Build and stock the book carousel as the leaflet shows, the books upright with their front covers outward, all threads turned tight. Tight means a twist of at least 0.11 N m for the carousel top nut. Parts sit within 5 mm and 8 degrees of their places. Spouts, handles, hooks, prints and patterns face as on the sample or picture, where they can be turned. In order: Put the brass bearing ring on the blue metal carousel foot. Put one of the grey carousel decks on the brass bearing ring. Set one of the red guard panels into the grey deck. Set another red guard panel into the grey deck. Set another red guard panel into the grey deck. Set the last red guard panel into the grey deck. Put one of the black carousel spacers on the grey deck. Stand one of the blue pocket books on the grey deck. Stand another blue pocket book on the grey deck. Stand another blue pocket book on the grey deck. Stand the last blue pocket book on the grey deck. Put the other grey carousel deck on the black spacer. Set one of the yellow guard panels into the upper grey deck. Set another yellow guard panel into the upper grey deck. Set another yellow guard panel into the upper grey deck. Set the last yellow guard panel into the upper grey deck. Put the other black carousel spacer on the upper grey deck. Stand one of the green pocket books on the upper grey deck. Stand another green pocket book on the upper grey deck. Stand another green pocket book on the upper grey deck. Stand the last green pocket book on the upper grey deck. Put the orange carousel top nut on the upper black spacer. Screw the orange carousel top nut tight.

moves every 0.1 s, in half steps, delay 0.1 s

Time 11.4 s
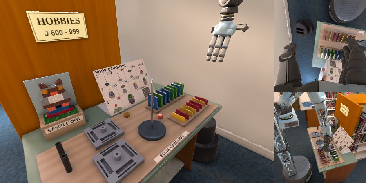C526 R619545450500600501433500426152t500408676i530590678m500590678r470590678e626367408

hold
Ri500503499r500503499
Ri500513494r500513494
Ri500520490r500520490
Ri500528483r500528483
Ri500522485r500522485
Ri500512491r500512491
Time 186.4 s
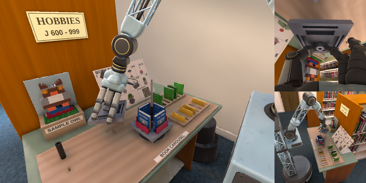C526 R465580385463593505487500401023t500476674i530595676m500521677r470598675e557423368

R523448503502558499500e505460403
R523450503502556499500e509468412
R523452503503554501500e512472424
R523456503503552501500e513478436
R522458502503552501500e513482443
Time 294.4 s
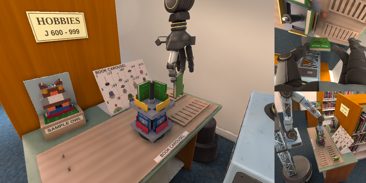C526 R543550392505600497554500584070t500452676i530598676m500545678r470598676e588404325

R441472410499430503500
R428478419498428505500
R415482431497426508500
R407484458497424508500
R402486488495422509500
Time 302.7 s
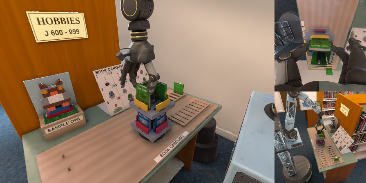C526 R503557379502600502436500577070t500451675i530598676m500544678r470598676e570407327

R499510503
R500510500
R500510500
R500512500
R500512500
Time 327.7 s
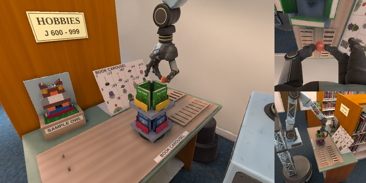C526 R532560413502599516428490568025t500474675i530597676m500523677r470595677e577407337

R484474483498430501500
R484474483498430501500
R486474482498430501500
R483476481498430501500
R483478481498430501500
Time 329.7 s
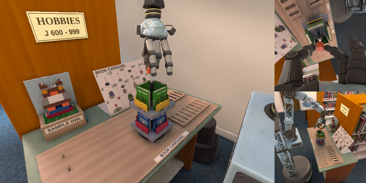C526 R513540388495599488535491407025t500474675i530597676m500523677r470595677e585405330

hold
R502500499500498500500
hold
hold
hold
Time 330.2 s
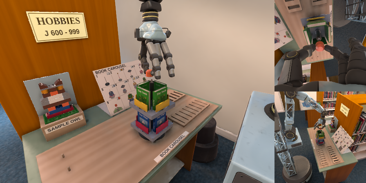C526 R512542386497599487547490412025t500474675i530597676m500523677r470595677e583405331

hold
R501502502
R505506502501500502500
R508508503503500501500
R509508505
R506508504
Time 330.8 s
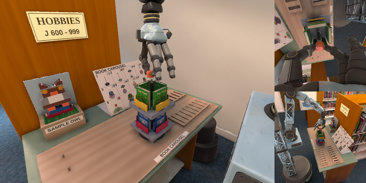C526 R513543387496599488547491412025t500474675i530597676m500523677r470595677e583405331

R506510504
R506510504503500501500
R505510502
R503510501
R503510501
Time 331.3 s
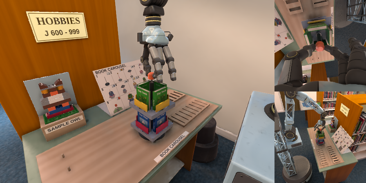C526 R514546388496599489547492412025t500474675i530597676m500523677r470595677e583405332

R501510502
R500510500
R500512500
R500512500
R501508502
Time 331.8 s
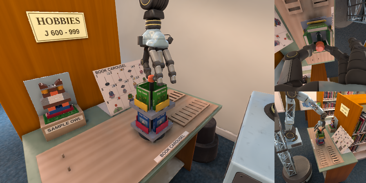C526 R514549388496599489547492412025t500474675i530597676m500523677r470595677e582406333

R500500500
hold
hold
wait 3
R501500502500514500500
R501500502500532500500
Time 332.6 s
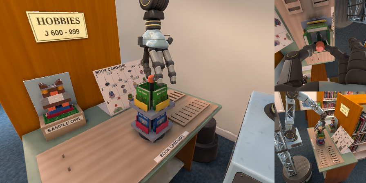C526 R514549388496599489547492412025t500475675i530597676m500523677r470595677e582406333

R502500499500558500500
R502500499500578500500
R502500499500586500500
R500500500500584500500
R499500498500582500500
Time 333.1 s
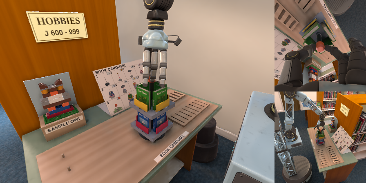C526 R515549388490599493489492401025t500475675i530597676m500523677r470595677e584405330

R499500498500578500500
R500502500500576500500
R500502500500574500500
R498500501500572500500
R498500501500572500500
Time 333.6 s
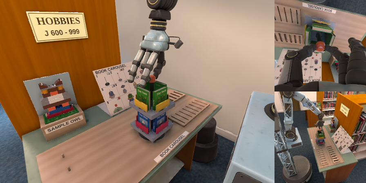C526 R515549387488599501428492431025t500475675i530597676m500523677r470595677e586404326

R498502501500570500500
R498502501500570500500
R498500501500568500500
R498500501499568498500
R498502501500568500500
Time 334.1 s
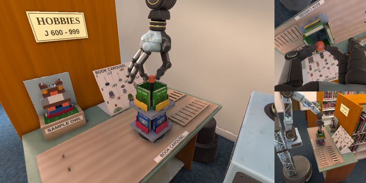C526 R514549387490599507401491486025t500475675i530597676m500523677r470595677e587404324

R497502503502568499500
R499500503502570499500
R497500503500570500500
R497500503500572500500
R497500503500572500500
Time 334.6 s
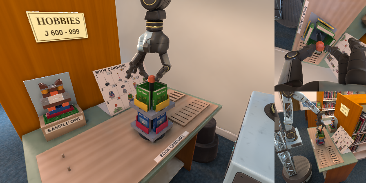C526 R514549387496599511409491540025t500474675i530597676m500523677r470595677e586404324

R497500503500574500500
R498500505500576500500
R498500505500576500500
R498500505502580499500
R500500504502584499500
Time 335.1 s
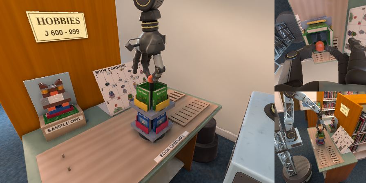C526 R514549387504599511460492591025t500474675i530597676m500523677r470595677e582405326

R500500504500588500500
R500500506500590500500
R500500506500594500500
R500500506500596500500
R500500506500598500500
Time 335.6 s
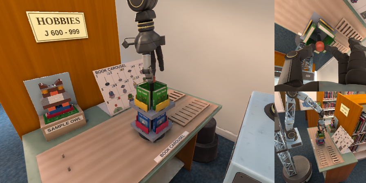C526 R514549387510599505530492595025t500474675i530597676m500522677r470595677e577406329

R500500506500600500500
R502500504500602500500
R502500504502602499500
R502500504500602500500
R502500504500604500500
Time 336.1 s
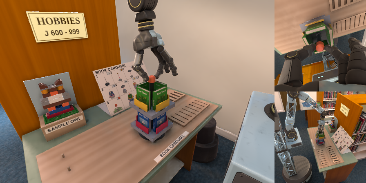C526 R514549388510599495596492527025t500474675i530597676m500523677r470595677e575407331

R502500504500604500500
R502500504499588498500t500509497m500486496
R501500502500560500500t500499500m500499500
R501500502500534500500m500501500
Rt500499500
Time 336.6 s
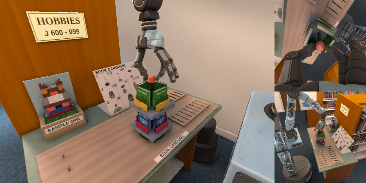C526 R514549388503599489589493456028t500473675i530597676m500525678r470595677e575406331

Rt500499500
Rt500499500m500500499
R500500500500492500500t500495500i500502499m500504500r500502499
R500500500500476500500t500492500i500514492m500507500r500516491
R500500500501450502500t500494500i500517490r500520488
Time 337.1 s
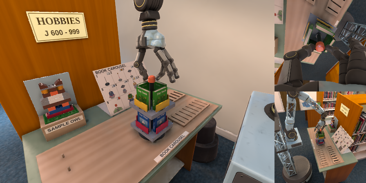C526 R514549388503599489590492456034t500470675i530598675m500527677r470595676e575406331

R500500500503422501500t500497500i500516490r500520487
R497500499503404501500i500514490m500501500r500515490
R497500499501400502500i500511491r500510492
R497500499501400502500i500508493r500507495
R500500500501402502500i500504496
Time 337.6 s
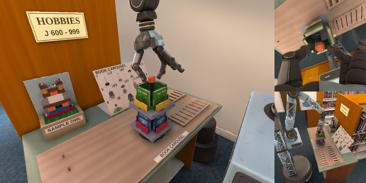C526 R514549388508600495596494529043t500466675i530621661m500532678r470621660e575406331

R499502498501404502500i500505496r500505496
R499502498501408502500
R501500497501408502500
R501500497499410503500i500501499r500501499
R501500497498412501500
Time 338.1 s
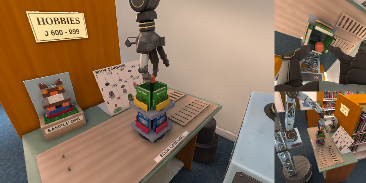C526 R514549388507600503541494591043t500466675i530625657m500532678r470625657e577406329

R500500500498414501500
R499500498498416501500
R502500499499418503500
R502502499499418503500
R502502499498420501500
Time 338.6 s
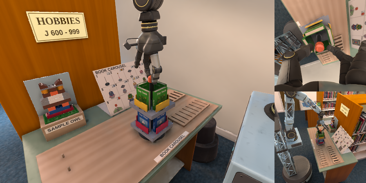C526 R514550388503600506467495594043t500466675i530625657m500532678r470625657e581405328

R500500500498422501500
R500500500498422501500
R502500499498422501500
R502500499497420499500
R502500499497420499500
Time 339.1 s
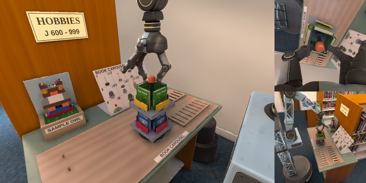C526 R514550387498600505413496550043t500466675i530625657m500532678r470625657e583405327

R502500499499422498500
R500500500500422500500
R500500500497422499500
R501502502497420499500
R501502502499420498500
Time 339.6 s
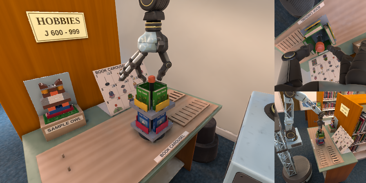C526 R514550387497600502402497481043t500466675i530625657m500532678r470625657e583405328

R501500502499418498500
R502498499499418498500
R500500500499416498500
R500500500499416498500
R501500502499414498500
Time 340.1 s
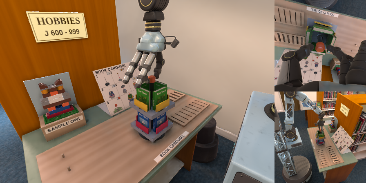C526 R514550387497600500441498419043t500466675i530625657m500532678r470625657e583405329

R501502502500412500500
R500502500502412499500
R500500500502412499500
R500500500501416497500t500502500m500498500
R501500502501428497500t500505500m500495500
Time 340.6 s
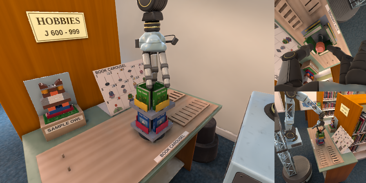C526 R514550387499600500515500401043t500466675i530625657m500532678r470625657e583405331

R500502500502444499500t500508500m500492500
R500500500500470500500t500501500m500498500
Rt500506499i500497503m500491498r500497503
R501500502500500500500t500501500i500500499m500499500r500500499
Rt500504501i500501499m500501501r500500499
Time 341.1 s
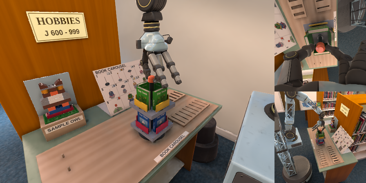C526 R514550388500600500547500412031t500472675i530624658m500525677r470624658e583405331

Rt500503501
R500500500500506500500t500504499i500499501m500492498r500500501
R500500500500518500500t500510496i500493506m500480493r500498503
R499500498500538500500t500517493m500471488r500493505
R500500500500562500500i500492506r500493506
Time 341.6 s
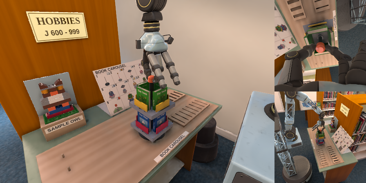C526 R514550387500600500539500408027t500474675i530621660m500524678r470624658e583405331

R500500500500580500500t500518493i500492506m500472489r500489508
R500498500500586500500i500492506r500493505
R498498501500588500500i500492505r500495503
R498498501502588499500i500492505
R498498501502588499500i500492505
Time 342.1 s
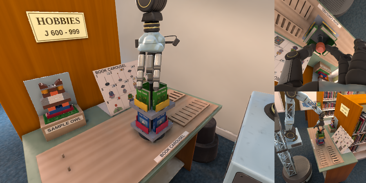C526 R514550387500600500468500405025t500475675i530609669m500524677r470605672e582405331

R498498501500588500500i500492505r500504497
R498500501501588502500t500517494i500492505m500473489
R497500503500588500500
R497498503500588500500
R497500503500588500500
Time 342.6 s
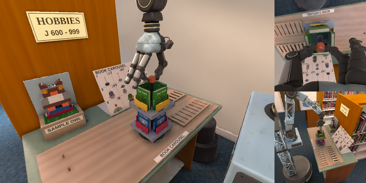C526 R514551387500600500410500456025t500475675i530599675m500523677r470602674e581405330

R499498503502588499500
R499498503502588499500
R498500505500588500500m500474490
R500500504500588500500
R500500504500590500500
